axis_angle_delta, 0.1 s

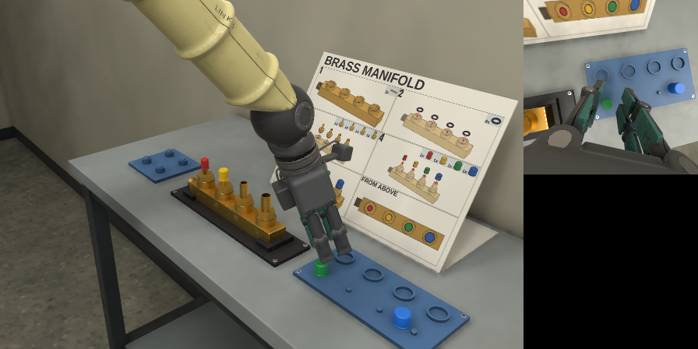R 675 -554 70, 30 -16 -94, -48 -88 0, 32. Camera 126 -1006 537, 60 66 -45, 74 -67 0

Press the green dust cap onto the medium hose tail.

position: -0.1 0.1 -1.0
